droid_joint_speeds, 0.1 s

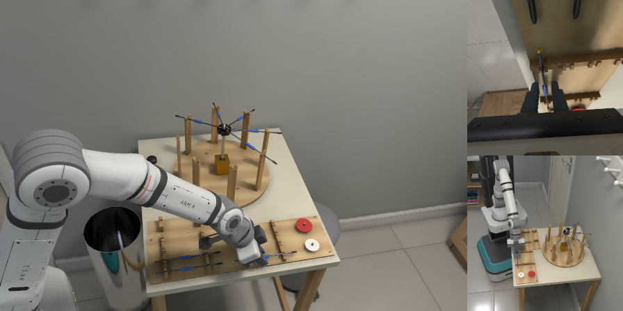R joints 5 19 117 -20 16 31, 614 -73 19, 47 -14 -87, 31 95 1, 20. Torso joints 285. Camera 235 -482 880, 40 61 -69, 87 -50 6

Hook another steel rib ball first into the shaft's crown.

[0.00, 0.02, -0.01, 0.00, 0.00, 0.01, 1.00, 0.000]
